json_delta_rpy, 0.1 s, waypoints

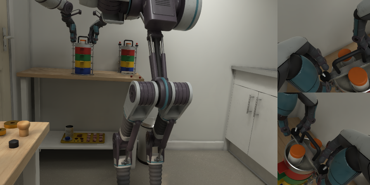R 676 220 1038, 2 10 -99, 94 34 5, 30, tips 21 33 153, 34 83 155, 9 83 155. L 705 369 1038, 4 -10 -99, -99 14 -5, 29, tips 21 -33 153, 33 -83 155, 9 -83 154. Base. Camera -1094 407 1023, 93 -30 -20, -29 -95 7

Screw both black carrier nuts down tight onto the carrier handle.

{"right": {"position": {"x": 0.6, "y": -0.6, "z": 0.0}, "rotation": {"roll": 0.2, "pitch": 0.0, "yaw": -0.2}, "grip": 0.16, "thumb": {"thumb_x": 1.0, "thumb_y": 6.0, "thumb_z": 0.0}, "index": {"index_x": 0.0, "index_y": -6.0, "index_z": 0.0}, "middle": {"middle_x": 0.0, "middle_y": -5.0, "middle_z": 0.0}}, "left": {"position": {"x": 0.9, "y": -1.1, "z": -1.0}, "rotation": {"roll": 0.4, "pitch": 0.1, "yaw": -0.2}, "grip": 0.16, "thumb": {"thumb_x": 1.0, "thumb_y": -5.0, "thumb_z": 0.0}, "index": {"index_x": 0.0, "index_y": 5.6, "index_z": -0.8}, "middle": {"middle_x": 0.0, "middle_y": 4.0, "middle_z": 0.0}}}
